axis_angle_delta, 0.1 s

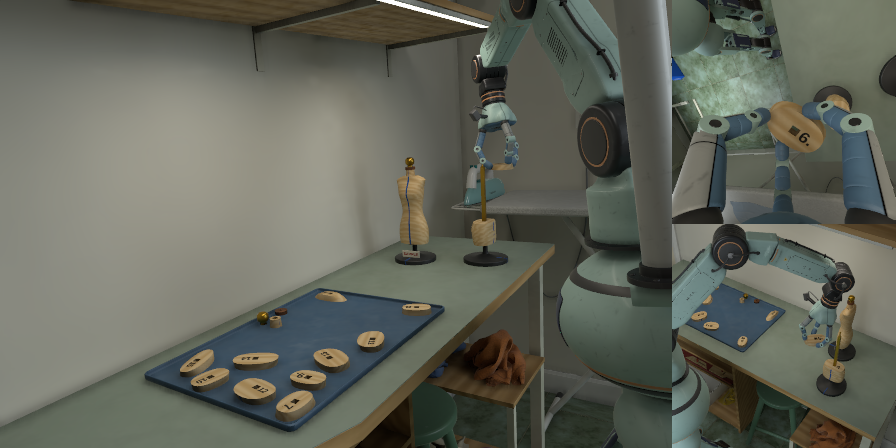R 309 -385 289, -20 20 -96, 67 -68 -28, 46, tips 0 -26 145, 30 14 146, -30 15 146. Base. Camera -129 950 419, 58 -79 -19, -81 -58 -9

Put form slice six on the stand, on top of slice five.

position: 0.6 -4.7 2.4; rotation: 0.00 0.00 -1.00 3.0; gripper: 3.2; thumb: 0.0 0.0 0.0; index: -0.7 -0.1 -0.2; middle: 0.8 -0.1 -0.2
